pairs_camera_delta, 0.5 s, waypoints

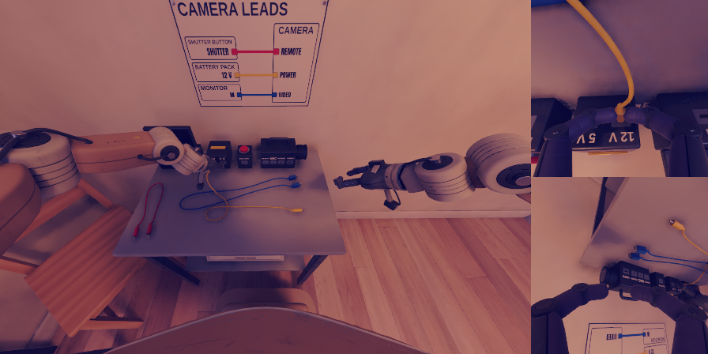R 234 -3 536, -36 -1 93, -86 39 -33, 24, tips 0 -20 130, 0 20 131. L -218 -41 723, -1 3 100, -100 0 -1, 6, tips 0 12 130, 0 -10 131. Base. Head 0 50. Camera 564, 0 -64 -77

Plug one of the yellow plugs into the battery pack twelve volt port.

R: position x=+0 y=+0 z=+0 grip=+1 thumb thumb_x=+0 thumb_y=-1 thumb_z=-1 index index_x=+0 index_y=+0 index_z=+0 | L: position x=+0 y=-5 z=+4 rotation rx=+0.1 ry=+0.0 rz=-0.1 grip=-6 thumb thumb_x=+0 thumb_y=-16 thumb_z=-11 index index_x=+0 index_y=+27 index_z=-23
